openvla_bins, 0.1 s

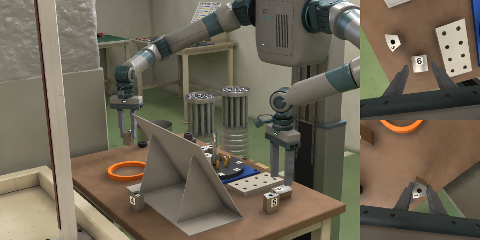R -217 63 2146, 3 96 28, -96 -5 26, 38. L 328 186 1658, 3 96 27, -39 -24 89, 65. Base. Camera 725, -3 -96 -28

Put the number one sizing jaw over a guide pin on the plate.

133 124 122 127 114 124 55 128 129 128 132 131 118 130 128 128 128
